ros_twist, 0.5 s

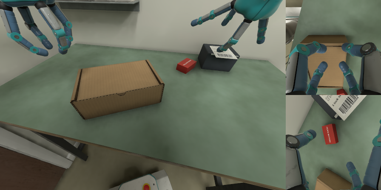R 416 -344 965, 49 -11 -86, -71 52 -48, 83, tips 0 -48 123, 96 0 109, 0 48 123, -94 0 110. L 448 105 966, -1 0 -100, 71 70 -1, 41, tips 0 29 122, 25 0 121, 0 -25 121, -25 0 121. Base. Head -16 46. Camera 154 -22 1063, 67 -19 -72, -27 -96 0

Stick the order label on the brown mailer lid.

right_twist: {linear: {x: -0.029, y: -0.058, z: -0.037}, angular: {x: -0.29, y: -0.18, z: 0.00}}
right_gripper: {position: 0.066}
right_thumb: {thumb_x: 0.000, thumb_y: 0.014, thumb_z: 0.000}
right_index: {index_x: 0.000, index_y: 0.000, index_z: 0.000}
right_middle: {middle_x: 0.000, middle_y: -0.014, middle_z: 0.000}
right_ring: {ring_x: 0.000, ring_y: 0.000, ring_z: 0.000}
left_twist: {linear: {x: 0.001, y: -0.001, z: 0.000}, angular: {x: 0.00, y: 0.00, z: 0.02}}
left_gripper: {position: 0.044}
left_thumb: {thumb_x: 0.000, thumb_y: 0.000, thumb_z: 0.002}
left_index: {index_x: 0.009, index_y: 0.000, index_z: 0.006}
left_middle: {middle_x: 0.000, middle_y: -0.009, middle_z: 0.006}
left_ring: {ring_x: -0.010, ring_y: 0.000, ring_z: 0.005}
cmd_vel: {linear: {x: 0.000, y: 0.000}, angular: {z: 0.000}}
head: {pan: 0.00, tilt: 0.00}
